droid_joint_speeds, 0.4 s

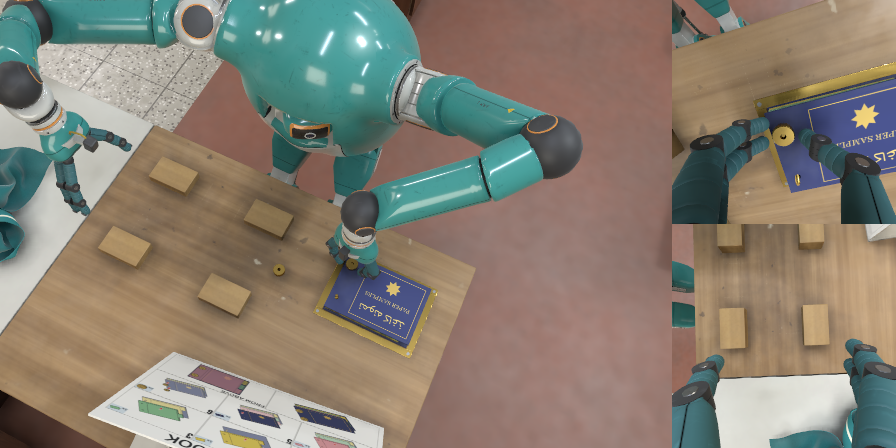R joints 82 87 -23 111 -65 100 -126, 446 -260 154, 2 33 -94, 100 -2 1, 126, tips 0 -75 145, 12 74 147, -12 74 147. L joints -8 137 40 129 -62 63 131, 370 227 46, -1 0 -100, 34 94 0, 31, tips 0 25 145, 12 -24 147, -12 -24 147. Torso joints 365. Base. Camera 778 312 1127, -40 -13 -91, -40 91 5

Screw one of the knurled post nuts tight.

[0.00, 0.00, 0.00, 0.00, 0.00, 0.00, 0.00, 0.00, 0.000, 0.000, 0.000, 0.000, 0.000, 0.000, 0.000, 0.000, 0.000, 0.14, 0.07, -0.17, 0.02, 0.07, -0.10, 1.18, 0.87, 0.000, -0.016, 0.000, 0.000, 0.016, 0.000, 0.000, 0.016, 0.000, -0.001, 0.000, 0.000, 0.000]
